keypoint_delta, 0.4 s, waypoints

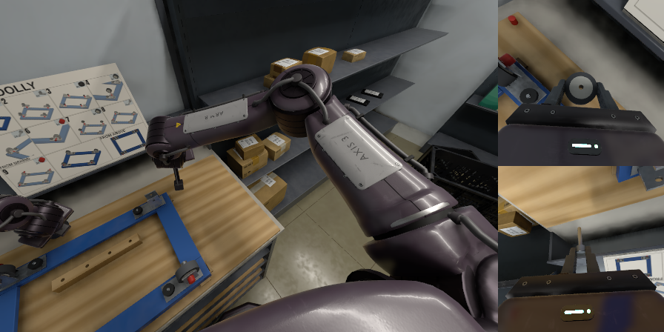R -254 471 471, -27 71 66, -93 0 -37, 16. L -615 565 250, -60 76 25, 26 -11 96, 59. Base. Camera 643, 0 74 68, 100 0 0

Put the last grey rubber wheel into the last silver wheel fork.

R500500500485500493515500506 L560468487555514514588545536 B500500500
